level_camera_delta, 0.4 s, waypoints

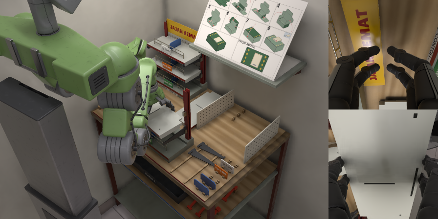R -97 1018 1176, 9 100 2, -81 8 -58, 126, tips 19 -74 146, 18 71 146, -18 71 146, -18 -73 146. L -177 1129 1533, 2 100 1, 74 -2 67, 12, tips 19 14 147, 18 -14 147, -18 -14 146, -18 15 147. Base. Camera 2062, -4 64 77, 100 6 0

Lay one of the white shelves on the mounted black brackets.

R498530522497487508488t500530506i500455504m500456504r500549505 L500500501500500500500t500501500i500500500m500500501r500500500 B500500500
